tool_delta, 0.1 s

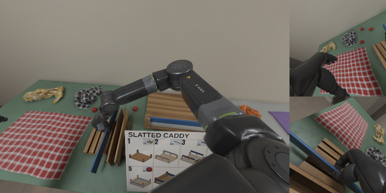R -207 538 282, 21 98 -1, -98 21 2, 3, tips 16 37 124, 21 57 125, 4 55 125, -13 53 121, -27 53 109. L -478 315 146, 0 100 0, 26 0 -97, 96, tips 15 12 123, 21 -106 124, 4 -106 125, -13 -107 122, -28 -104 102. Base. Head -25 45. Camera 628, 0 71 71, 100 0 0

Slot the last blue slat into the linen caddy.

R500502495497500500497t499512496i500493498m500496498r500499500l500500500 L500500500500500500500
